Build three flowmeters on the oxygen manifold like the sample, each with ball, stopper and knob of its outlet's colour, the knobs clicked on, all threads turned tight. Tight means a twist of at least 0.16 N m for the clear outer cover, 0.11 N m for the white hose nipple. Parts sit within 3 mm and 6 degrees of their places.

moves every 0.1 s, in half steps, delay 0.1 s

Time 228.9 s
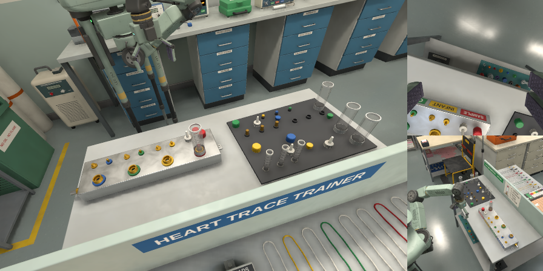C545 R448571418500600500583500556120e479540498

hold
R500494500
R500482500e500482500
R500470500e500468500
R500468500e502464501
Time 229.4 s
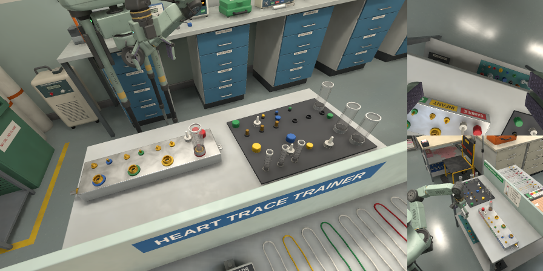C545 R448568418500600500583500556120e478539498

R500480500e502478501
hold
hold
hold
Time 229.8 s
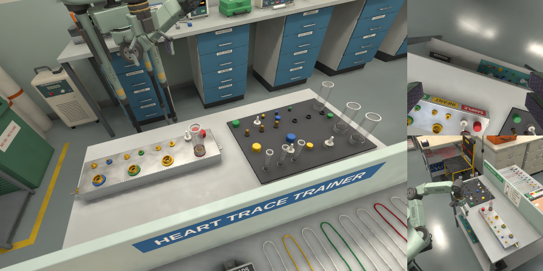C545 R448565418500600500583500556120e479533498

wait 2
B501501499
B503504498
B507509495
B511514493
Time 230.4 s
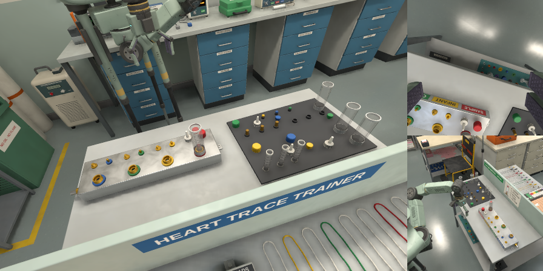C545 R448565418500600500583500555120e479533497

B515519490
B519523487
B523528485
B525531483
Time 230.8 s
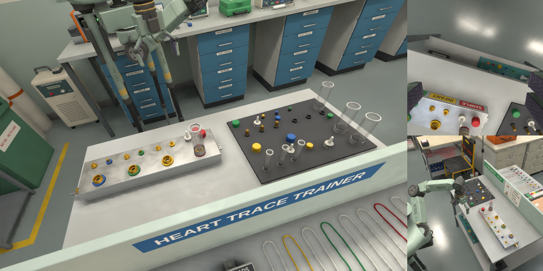C545 R454564415500600500585500553120e487533493

B527534481
B530537480
B532539479
B535542477
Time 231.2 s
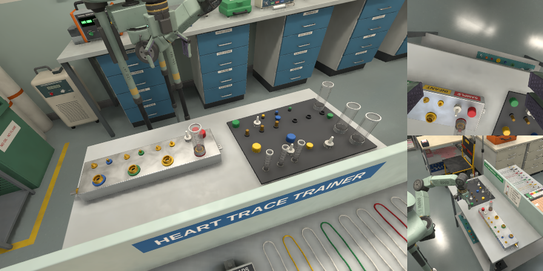C545 R465565409500600500587500548120e503533485

B536543476
B536543476
B536544476
B536544476
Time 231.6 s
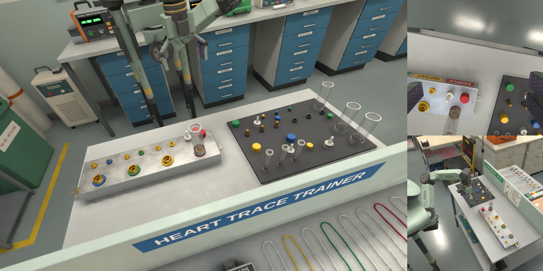C545 R479565400500600500591500542120e522533474

B535543476
B534542477
B533541478
B532539479
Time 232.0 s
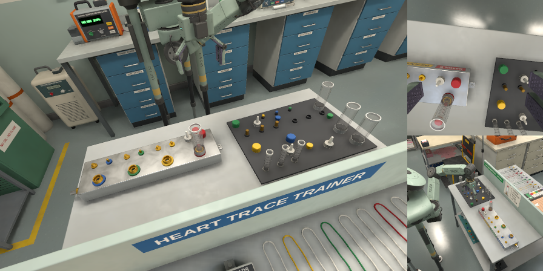C545 R491565391500600500593500537120e540533461

B529535481
B526532482
B523528484
B520524486
